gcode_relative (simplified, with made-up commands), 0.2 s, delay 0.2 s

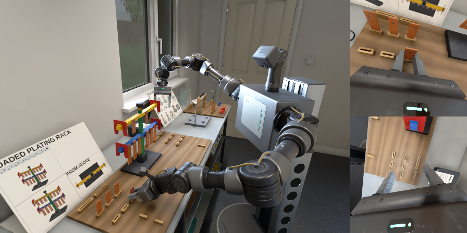R 561 -338 250, 4 38 -92, 100 -8 1, 76. L 734 220 54, 71 -41 -57, -50 -86 0, 25. Base. Camera 671 915 654, -14 -92 -36, -99 15 1

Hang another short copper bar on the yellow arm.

T2 G91 G1 X-2.3 Y-4.6 Z24.9 A0.1 B0.3 C0.0 S0.4
